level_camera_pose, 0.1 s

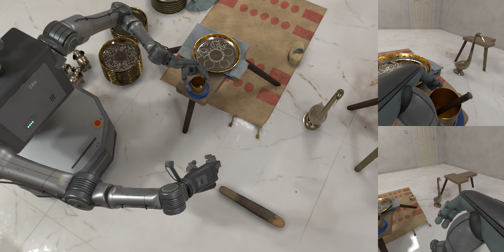R 42 1116 368, -6 80 60, 98 -8 21, 32, tips 18 31 148, 28 80 149, 7 81 149, -12 48 79, -26 47 70. L 40 1354 853, 39 76 -53, -81 1 -58, 88, tips 18 -6 148, 28 -116 151, 8 -107 149, -12 -48 71, -26 -48 64. Camera 1732, 0 91 42, 100 0 0
R510779342494580560598492521032t500500500i500500500m500500500r500500500l500500500 L510838463539576447419501442088t500500500i500500500m500500500r500500500l500500500

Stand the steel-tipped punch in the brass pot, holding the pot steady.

L509832464539576447419501442095t500503500i501494499m500499500r500500503l500500504
